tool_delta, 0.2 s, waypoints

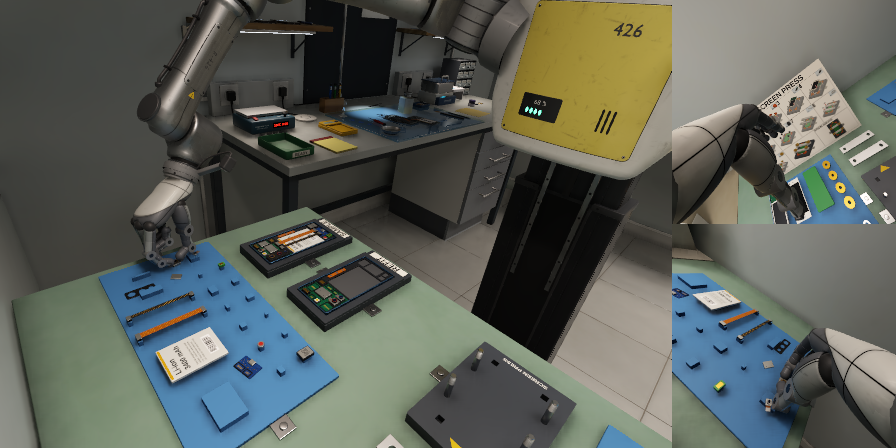R -261 417 550, 15 98 -13, -58 -2 -82, 0, tips 18 40 122, 19 62 124, 7 48 72, -11 44 63. L 253 117 105, 0 100 0, 76 0 66, 104, tips 9 10 133, 25 -112 135, 7 -113 135, -11 -113 131. Base. Camera 1229, 4 50 87, 100 -7 0

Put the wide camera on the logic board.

R502500492t500506498i501492496m500500498r500500498 L500500500 B500500500
